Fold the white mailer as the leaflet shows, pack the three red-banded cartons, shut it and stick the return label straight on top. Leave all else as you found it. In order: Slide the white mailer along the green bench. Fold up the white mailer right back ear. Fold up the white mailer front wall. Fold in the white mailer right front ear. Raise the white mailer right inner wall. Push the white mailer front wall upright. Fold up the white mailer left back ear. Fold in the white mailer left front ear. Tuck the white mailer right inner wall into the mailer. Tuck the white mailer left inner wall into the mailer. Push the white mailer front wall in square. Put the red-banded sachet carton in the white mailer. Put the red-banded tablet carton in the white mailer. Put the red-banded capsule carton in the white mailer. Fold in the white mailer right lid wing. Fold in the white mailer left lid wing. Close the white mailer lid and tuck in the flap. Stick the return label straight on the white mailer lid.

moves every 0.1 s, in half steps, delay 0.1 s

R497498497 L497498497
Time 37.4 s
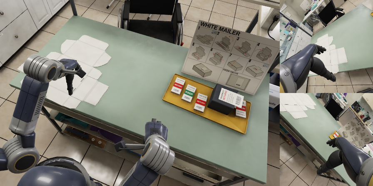C557 R519676310500600500511500599096t515488623i521606624m504606625r487607622l472604602e488685250 L444663367500600500489500401096t515512623i521394624m504394625r487393622l472396602e413665293

B501500495
B505501481
B510501463
R499500501 B513501449
B515501441
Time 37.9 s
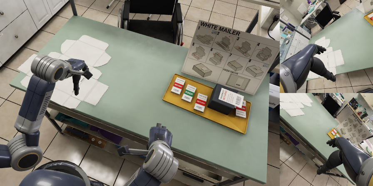C557 R524676304500600500519500598096t515488623i521606624m504606625r487607622l472604602e488685248 L454663367500600500481500402096t515512623i521394624m504394625r487393622l472396602e416665295

B515502440
L497498497 B514502446
B511501458
B506500474
hold
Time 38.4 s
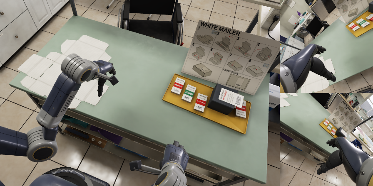C557 R534676290500600500537500593096t515488623i521606624m504606625r487607622l472604602e488685240 L478663365500600500463500407096t515512623i521394624m504394625r487393622l472396602e427665302

hold
hold
hold
hold
hold
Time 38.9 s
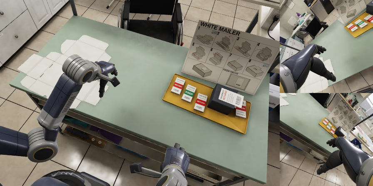C557 R534676289500600500538500593096t515488623i521606624m504606625r487607622l472604602e488685240 L478663364500600500462500407096t515512623i521394624m504394625r487393622l472396602e428665302

hold
hold
hold
hold
R497498500e513504496 L497498500e506502503
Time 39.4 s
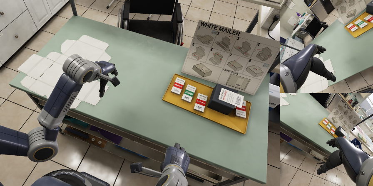C557 R535676289500600500538500593096t515488623i521606624m504606625r487607622l472604602e488685240 L478663365500600500462500407096t515512623i521394624m504394625r487393622l472396602e428665302

Re523508492 Le508506503
Re528510489 Le511508506
Re533512487 Le513508507
R497496497e540514486 Le516510507
Re547514487 Le517512509
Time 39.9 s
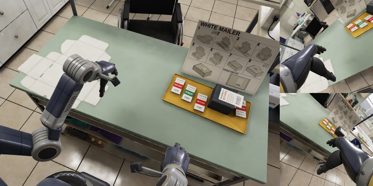C557 R535676289500600500538500593096t515488623i521606624m504606625r487607622l472604602e493687237 L478663365500600500462500407096t515512623i521394624m504394625r487393622l472396602e430667303

Re550514487 Le518512510
Re551514489 Le518512510
Re552512490 Le518512510
R497498500e554508483 Le518512510
Re552502476 Le518512510
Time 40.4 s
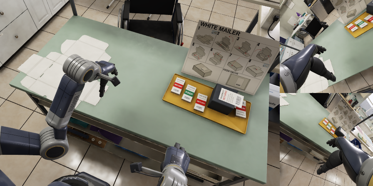C557 R535676289500600500538500593096t515488623i521606624m504606625r487607622l472604602e506691234 L478663365500600500462500407096t515512623i521394624m504394625r487393622l472396602e435671305

Re550498473 Le518510510
R499498499e545498478 Le517510511
Re542498483 Le516510510
Re538498487 Le514508509
Re531498489 Le511508509
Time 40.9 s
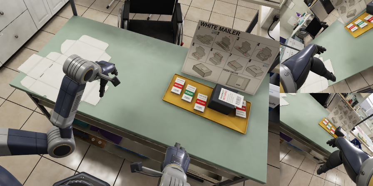C557 R535676289500600500538500593096t515488623i521606624m504606625r487607622l472604602e520691228 L479663365500600500462500407096t515512623i521394624m504394625r487393622l472396602e439675308

Re524498490 Le510506507
Re518500493 Le508506506
Re513500496 Le506504503
R496500499
Re503502497 Le501502501
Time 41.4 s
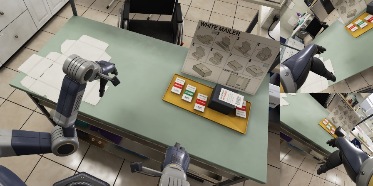C557 R535676289500600500538500593096t515488623i521606624m504606625r487607622l472604602e527690226 L478663365500600500462500407096t515512623i521394624m504394625r487393622l472396602e442676309

hold
R499500499
hold
hold
hold
Lt509495502i500496498m500499500
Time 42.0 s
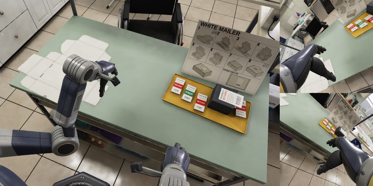C557 R535676289500600500538500593096t515488623i521606624m504606625r487607622l472604602e527691226 L478663365500600500462500407096t515512623i521394624m504394625r487393622l472396602e442676310

Lt540471500i501488494m500489498r500496499l500499500
Lt558440485i504472483m500473493r498485494l497496497
Lt546417465i505465474m500466486r497477489l493488491
Lt504415453i505472477m500473485r496474484l490483485
L496500499t481442466i502487487m500485489l492487488
